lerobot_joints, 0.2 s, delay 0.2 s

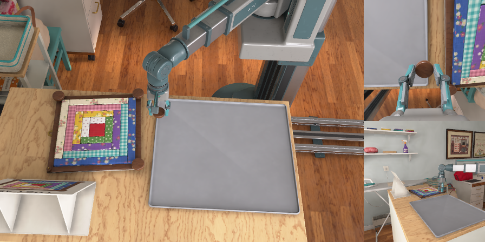R joints -49 91 78 78 3 -88 -40, 450 487 75, 0 8 -100, 100 0 0, 43. Torso joints 660. Camera 373 1256 1220, -1 -54 -84, -100 -3 3
{"j1.pos": -49.4, "j2.pos": 91.1, "j3.pos": 78.4, "j4.pos": 78.5, "j5.pos": 3.1, "j6.pos": -87.8, "j7.pos": -40.5, "grip.pos": 45, "t1.pos": 659.8}

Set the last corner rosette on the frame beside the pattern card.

{"j1.pos": -46.5, "j2.pos": 90.7, "j3.pos": 135.6, "j4.pos": 135.6, "j5.pos": 3.3, "j6.pos": -87.0, "j7.pos": -43.5, "grip.pos": 35, "t1.pos": 659.8}
